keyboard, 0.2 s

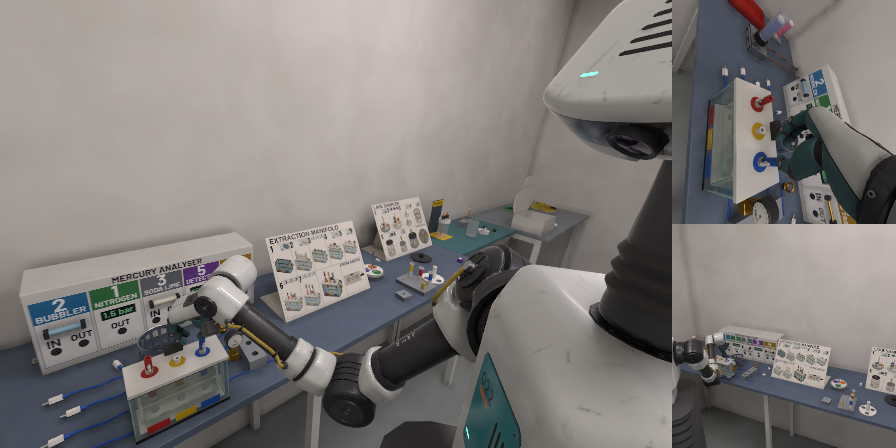R -296 501 589, -6 95 30, -100 -5 -5, 18, tips 9 32 123, 24 65 125, 6 64 126, -10 41 66, -21 40 59. Base. Camera 685, 2 33 95, 100 -7 0

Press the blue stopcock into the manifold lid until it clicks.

> z5 thumb 3 -1 0
